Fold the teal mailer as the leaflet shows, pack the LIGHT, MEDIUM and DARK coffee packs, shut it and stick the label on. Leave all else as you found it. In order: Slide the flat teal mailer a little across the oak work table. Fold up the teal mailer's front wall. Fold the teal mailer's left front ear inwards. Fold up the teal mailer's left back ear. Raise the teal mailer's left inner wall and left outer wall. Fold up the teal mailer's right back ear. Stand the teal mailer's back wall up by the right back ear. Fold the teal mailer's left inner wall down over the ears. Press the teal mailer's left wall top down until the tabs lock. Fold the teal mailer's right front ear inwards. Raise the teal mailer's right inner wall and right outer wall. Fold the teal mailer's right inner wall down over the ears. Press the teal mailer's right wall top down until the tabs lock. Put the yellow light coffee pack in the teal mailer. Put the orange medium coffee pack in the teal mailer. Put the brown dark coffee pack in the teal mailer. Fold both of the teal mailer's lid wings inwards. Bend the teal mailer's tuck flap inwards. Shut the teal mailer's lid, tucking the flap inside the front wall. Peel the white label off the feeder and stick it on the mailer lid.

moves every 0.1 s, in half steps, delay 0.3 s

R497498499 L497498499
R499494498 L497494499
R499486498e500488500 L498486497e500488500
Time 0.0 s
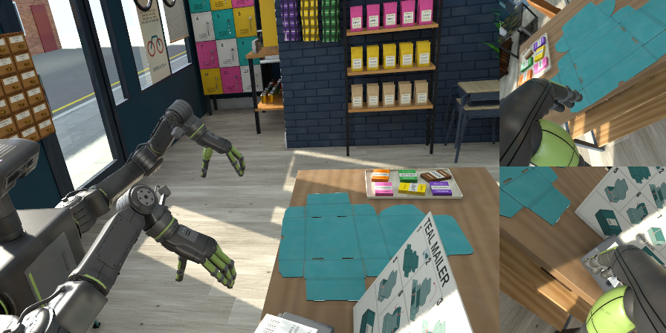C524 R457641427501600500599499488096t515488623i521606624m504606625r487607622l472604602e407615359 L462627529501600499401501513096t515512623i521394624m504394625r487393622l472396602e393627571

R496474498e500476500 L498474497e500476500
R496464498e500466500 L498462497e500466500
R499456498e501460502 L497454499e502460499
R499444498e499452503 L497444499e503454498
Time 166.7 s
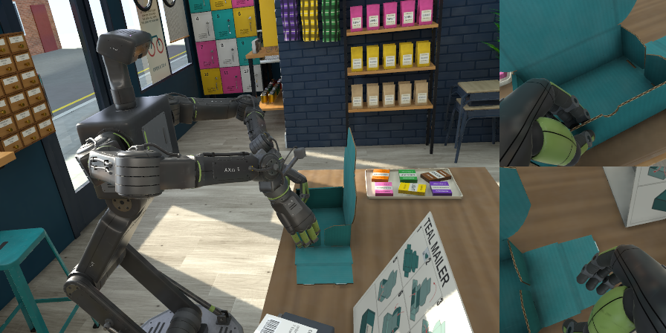C524 R517647474505584554558542430046t515516624i521578625m504577625r487579622l472580610e436577425 L516663532493592463402502522000t517456622i522444625m504444624r488446621l473446609e483607631

R502496473511532517500
R502496473511530517500 L493518500
R503498475512530516500 L497504499503500508500
R503502475512530516500 L502490499503500512500
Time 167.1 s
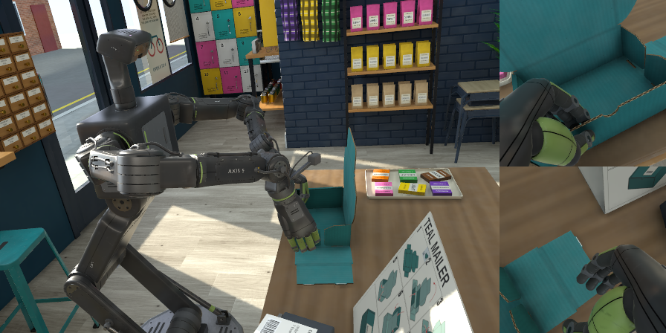C524 R518646468509580560535554423046t515516624i521578625m504577625r487579622l472580610e437577426 L516663532493592463402502522000t517456622i522444625m504444624r488446621l473446609e483607631

R500514474511532517500 L508476497503498512500e510474489
R498526475510530515500 L511464498502498511500e510468489
R496542474505518508500 L509460499503500512500e510466489
R494560475 L509460499503498512500
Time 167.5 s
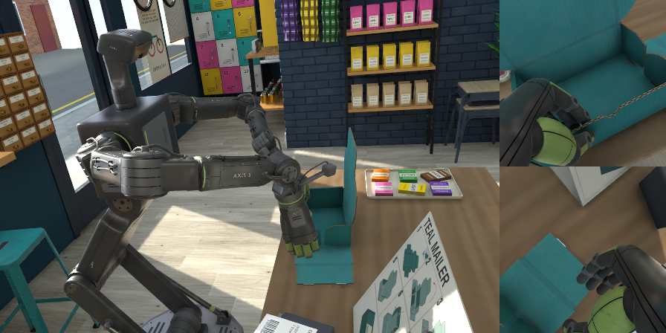C524 R519648461514575565506564424046t515516624i521578625m504577625r487579622l472580610e438579427 L517661532487592464402495521000t517456622i522444625m504444624r488445621l473446609e484604630

R494578475e508536502 L511462498502498511500
R496580479500500500500e510536505 L511462498502500511500
R499554498e513524509 L512462500502500511500
R501518521 L510464501502498511500
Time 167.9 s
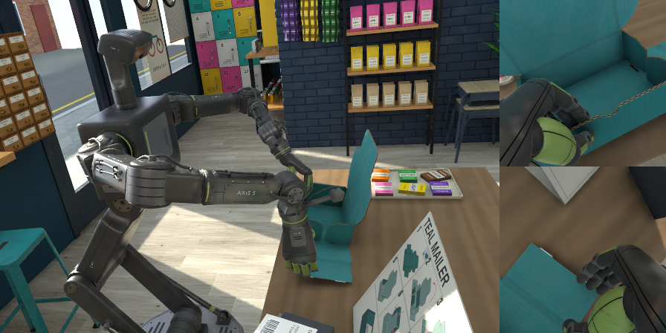C524 R519658456516574565497567425046t515516624i521578625m504577625r487579622l472580610e439583427 L518654531481592465403487520000t517456622i522443625m504444624r488446621l473446609e486599628

R502498534 L506478501
R501496535
R501496532
R505496530499500498500 L498498501
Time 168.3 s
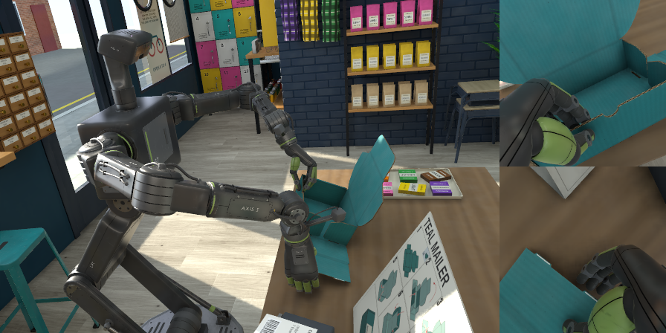C524 R519668458516574566497567426047t515516624i521578625m504577625r487579622l472580610e442587428 L521647531474590466404479519000t518455622i522443625m504444624r488446621l473446609e487594626

R511488521495500496500
R516480514491502494500 L497500502
R520476509490502492500 L492516503499500494500
R521476511490502492500i500499500 L486532504498500489500
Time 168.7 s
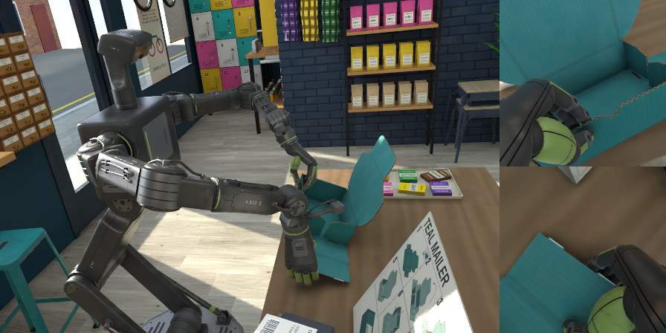C524 R520667464516574565498566425047t515516624i521578625m504577625r487579622l472580610e443587430 L521647531474590466404479519000t518455622i522443625m504444624r488446621l473446609e487594626

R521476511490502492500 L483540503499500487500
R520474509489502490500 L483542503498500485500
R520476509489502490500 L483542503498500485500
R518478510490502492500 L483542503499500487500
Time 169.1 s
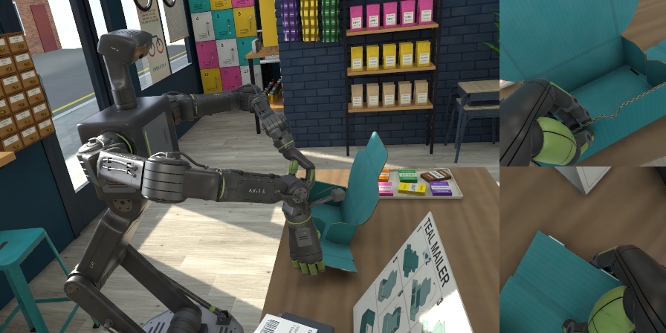C524 R525663465522578559500561421047t515516624i521578625m504577625r487579622l472580610e446584432 L520651532479591465403485519000t518455622i522443625m504444624r488446621l473446609e486596627

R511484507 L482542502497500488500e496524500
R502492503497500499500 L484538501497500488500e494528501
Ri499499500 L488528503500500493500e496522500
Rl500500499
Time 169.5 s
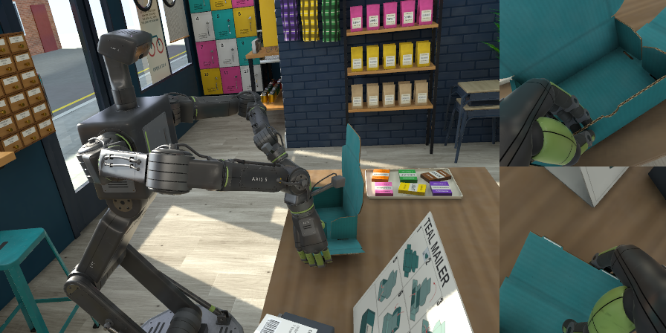C524 R529658467527580554503555416047t515516624i521578625m504577625r487579622l472580610e448581435 L517660532489593464402496519000t518456622i522443625m504444624r488446621l473446609e485602629

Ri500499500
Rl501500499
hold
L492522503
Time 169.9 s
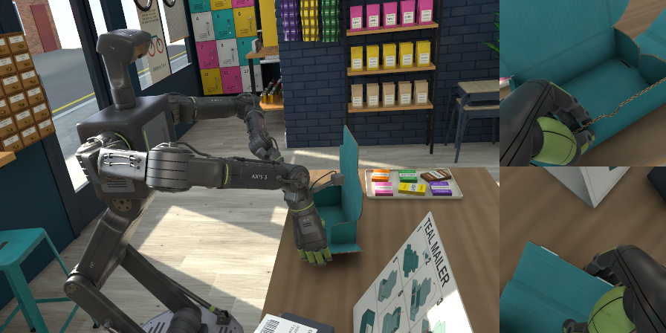C524 R529658467527580553503554416046t515516624i520578625m504577625r487579622l472580609e449581436 L516662532495592462402502519000t518455622i522443625m504445623r488447621l473446609e484605630

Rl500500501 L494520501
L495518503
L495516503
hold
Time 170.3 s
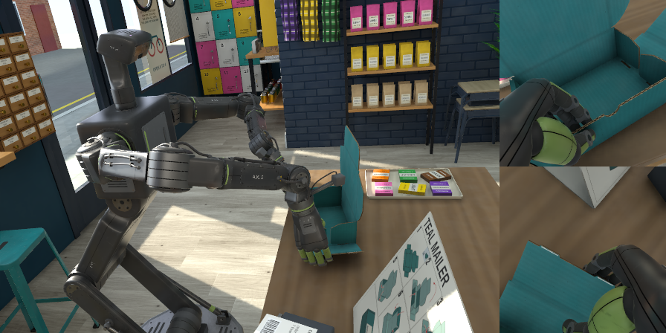C524 R529658467527580553503554416047t515516624i521578625m504577625r487579622l473580608e449581436 L516662532495592462402502519000t518455622i522443625m504445623r488447621l473446609e484605630

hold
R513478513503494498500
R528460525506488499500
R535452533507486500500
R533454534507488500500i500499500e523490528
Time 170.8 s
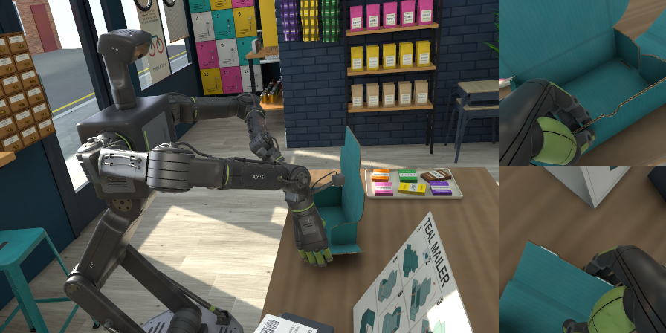C524 R529658467527580553503554416047t515516624i521578625m504577625r487579622l473581609e449581436 L516662532494592462402502519000t518455622i522443625m504445623r488447621l473446609e484605630

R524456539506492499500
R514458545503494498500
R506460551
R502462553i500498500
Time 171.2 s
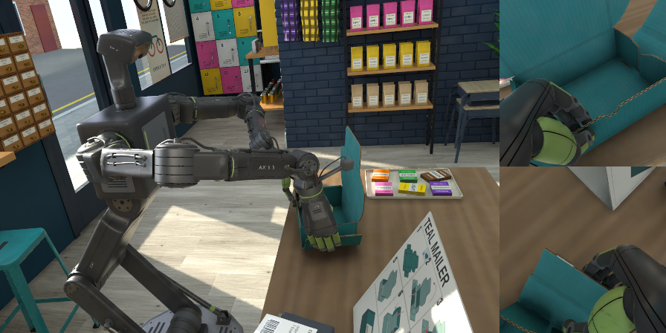C524 R536648474522577560511559420047t515516624i521578625m504577625r487579622l473580610e453579441 L516662532494592462402502519000t518455622i522443625m504445623r488447621l473446609e484605630

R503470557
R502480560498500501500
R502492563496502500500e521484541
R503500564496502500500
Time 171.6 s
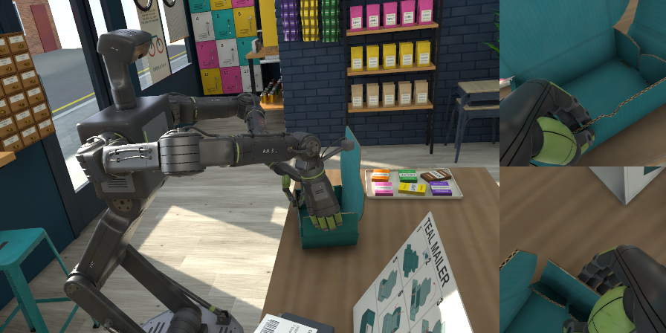C524 R538641484521576561513560421047t515516624i521578625m504578625r487579622l473580610e455576445 L516662532494592462402502519000t518455622i522443625m504445623r488447621l473446609e484605630

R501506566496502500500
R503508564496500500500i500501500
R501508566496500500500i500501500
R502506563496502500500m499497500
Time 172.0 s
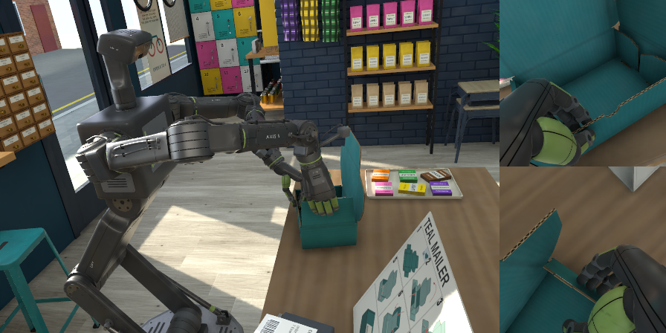C524 R538639497522578559512558419046t515516624i521577625m504578625r487579622l473580610e459573453 L516662532494592462402502519000t518455622i522443625m504445623r488447621l473446609e484605630

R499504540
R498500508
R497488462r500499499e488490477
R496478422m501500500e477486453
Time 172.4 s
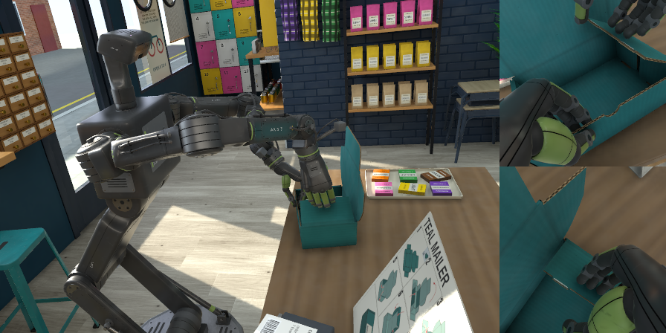C524 R539641510522580555511554417047t515516624i521577625m504578625r487579622l473580610e463573463 L516662532494592462402502519000t518455622i522443625m504445623r488447621l473446609e484605630

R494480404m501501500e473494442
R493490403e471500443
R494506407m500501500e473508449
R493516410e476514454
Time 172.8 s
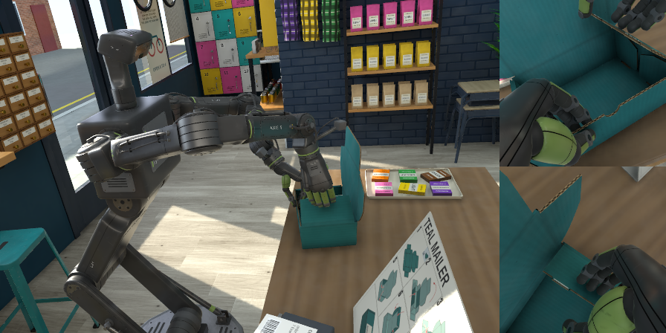C524 R539639504522581555510554417046t515516624i521578625m504577625r487578621l473580610e461572459 L516662532494592462402502519000t519455622i522443625m504445623r488447621l473446609e484605630

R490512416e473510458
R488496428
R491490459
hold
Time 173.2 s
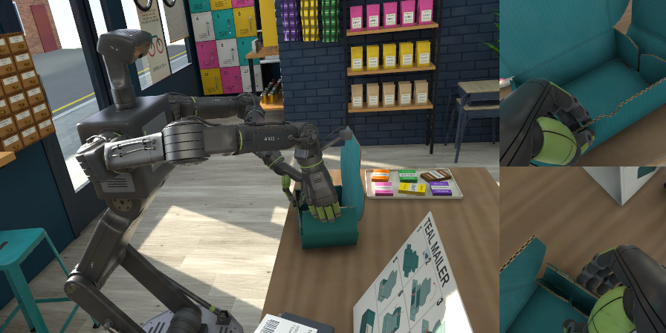C524 R538639484522580555511554417047t515516624i521578625m504578625r487578621l473580610e456573447 L516662532494592462402502519000t518455622i522443625m504445623r488447621l473446609e484605630

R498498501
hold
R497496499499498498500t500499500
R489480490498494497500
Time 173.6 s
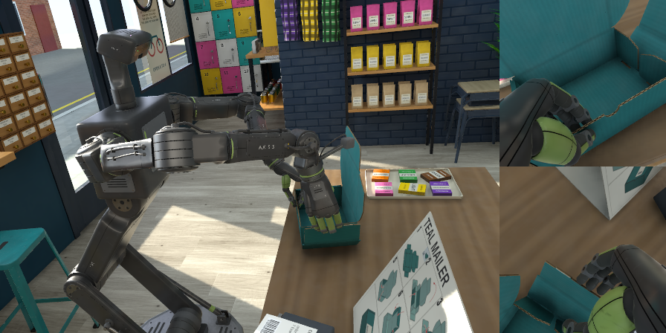C524 R536639474522580555511555417047t515516624i521578625m504578625r487578621l473580610e452573442 L516662532494592462402502519000t518455622i522443625m504445623r488447621l473446609e484605630

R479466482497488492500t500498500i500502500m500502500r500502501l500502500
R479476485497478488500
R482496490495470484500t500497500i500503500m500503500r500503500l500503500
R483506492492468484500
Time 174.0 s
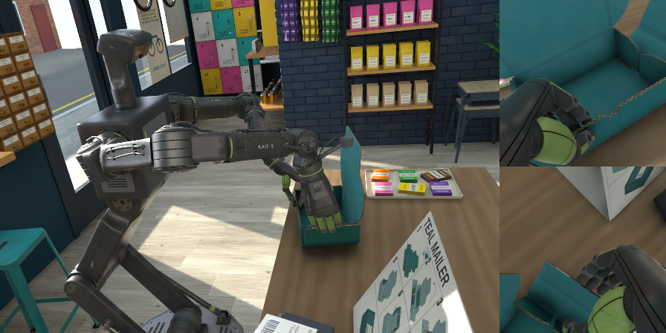C524 R535637473522581555513554417047t515516624i521578625m504578625r487578621l473580610e451572441 L516662532494592462402502519000t518455622i522443625m504445623r488447621l473446609e484605630

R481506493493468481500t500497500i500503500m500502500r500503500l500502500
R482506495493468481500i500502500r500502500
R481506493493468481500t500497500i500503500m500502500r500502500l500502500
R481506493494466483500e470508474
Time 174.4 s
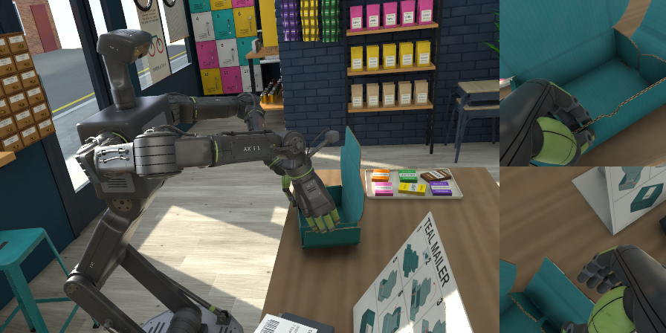C524 R531635470519581556534548419052t515513624i521580625m504581625r487581621l473583610e444572433 L516662532494592462402502519000t518455622i522443625m504445623r488447621l473446609e484605630

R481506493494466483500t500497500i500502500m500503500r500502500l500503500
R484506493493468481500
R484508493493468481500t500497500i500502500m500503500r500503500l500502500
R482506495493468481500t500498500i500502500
